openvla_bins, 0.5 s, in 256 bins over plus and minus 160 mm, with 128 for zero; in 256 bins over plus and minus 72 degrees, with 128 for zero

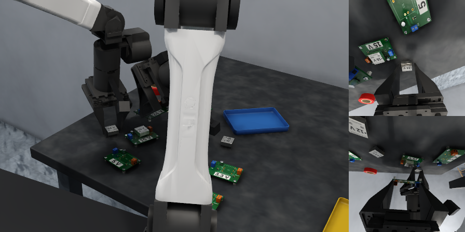R -44 -15 903, -61 29 74, -66 34 -67, 64. L -145 26 953, -12 77 63, -90 18 -40, 38. Camera 520, 4 -87 -49

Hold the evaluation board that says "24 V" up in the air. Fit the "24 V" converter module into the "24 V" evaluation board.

118 127 132 128 128 128 183 127 124 131 86 137 109 130
